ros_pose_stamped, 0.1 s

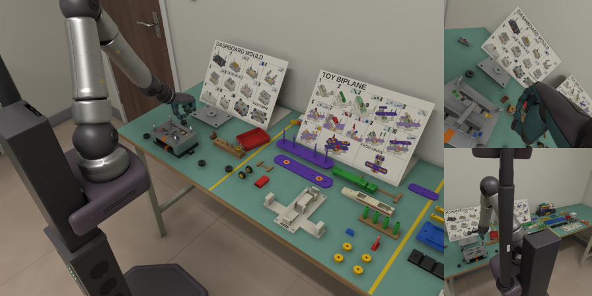R 475 131 158, 9 -12 -99, 100 2 9, 0, tips 17 36 106, 19 53 108, 7 44 66, -10 42 58, -22 41 53. Base. Camera -232 -829 941, 52 58 -63, 69 -72 -8
pose: {position: {x: 0.4753, y: 0.1308, z: 0.1580}, orientation: {x: 0.699, y: 0.711, z: -0.011, w: 0.074}}
gripper: {position: 0.0000}
thumb: {thumb_x: 0.0172, thumb_y: 0.0362, thumb_z: 0.1061}
index: {index_x: 0.0195, index_y: 0.0529, index_z: 0.1077}
middle: {middle_x: 0.0066, middle_y: 0.0444, middle_z: 0.0655}
ring: {ring_x: -0.0098, ring_y: 0.0418, ring_z: 0.0582}
little: {little_x: -0.0217, little_y: 0.0413, little_z: 0.0528}
base: {forward: 0.0000, left: 0.0000, turn_left: 0.000}

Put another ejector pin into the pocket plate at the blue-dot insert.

pose: {position: {x: 0.4359, y: 0.1688, z: 0.1408}, orientation: {x: 0.697, y: 0.711, z: -0.029, w: 0.092}}
thumb: {thumb_x: 0.0175, thumb_y: 0.0397, thumb_z: 0.1047}
index: {index_x: 0.0191, index_y: 0.0495, index_z: 0.1061}
ring: {ring_x: -0.0099, ring_y: 0.0415, ring_z: 0.0585}
little: {little_x: -0.0212, little_y: 0.0409, little_z: 0.0530}
base: {forward: -0.0001, left: 0.0001, turn_left: 0.000}
